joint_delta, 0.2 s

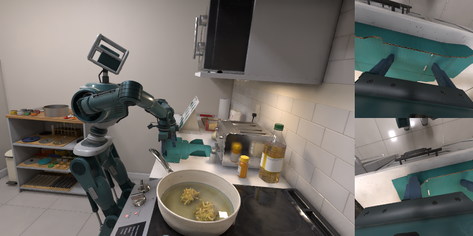R joints 113 31 -125 111 -78 61 -110, 412 -124 36, 1 2 -100, -1 100 2, 0. L joints 73 29 -83 106 -119 89 -103, 461 74 15, 26 0 -97, -1 100 0, 99. Torso joints 425. Base. Camera 537 -1083 470, -6 97 -24, 100 7 6

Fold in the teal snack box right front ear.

R469500530455523474459500 L494500495495497493492501 B500500500
